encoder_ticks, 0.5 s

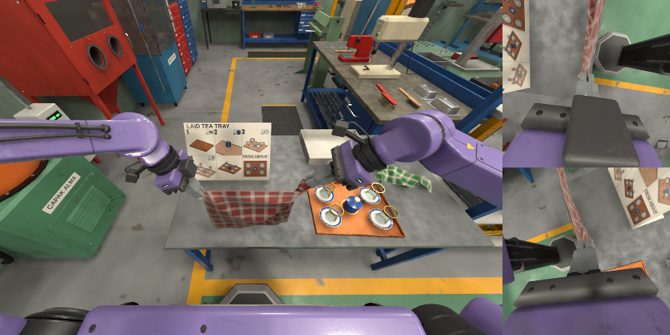R joints 130 80 70 133 102 79 -51, 380 -157 1187, 12 58 -80, 98 -18 1, 2. L joints 170 37 21 130 -11 -59 -41, 375 149 1139, 0 -33 -94, -100 -1 0, 2. Torso joints 829. Base. Head 0 50. Camera 127 1 1541, 64 0 -77, 0 -100 0
3529,2954,2846,3558,3212,2944,1472,2,3980,2474,2290,3528,1928,1380,1587,2,829,0,0,2048,2050,2617

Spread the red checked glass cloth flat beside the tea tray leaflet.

3477,2970,2799,3580,3201,2944,1328,2,3979,2533,2341,3562,1819,1281,1751,0,830,0,0,2048,2050,2616
